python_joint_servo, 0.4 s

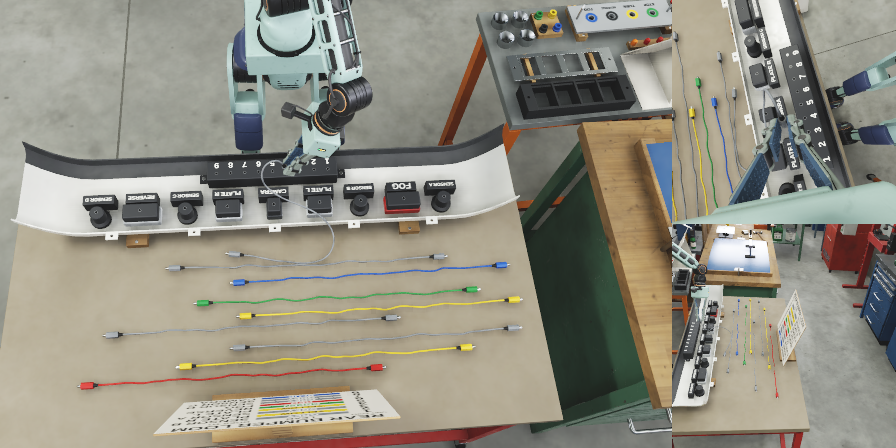R joints -14 16 2 117 -29 58 124, 424 -6 158, 0 -41 -91, -100 0 0, 14. Torso joints 386. Base. Camera 1132 -18 1397, -41 8 -91, 8 100 5
arm.servo_j([-0.243, 0.274, 0.034, 2.048, -0.504, 1.006, 2.165])
arm.gripper.move(0.014)
torso.move(0.386)
base.move(0.000, 0.000, 0.000)

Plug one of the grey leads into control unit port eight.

arm.servo_j([-0.275, 0.285, -0.090, 2.233, -0.855, 0.990, 2.385])
arm.gripper.move(0.000)
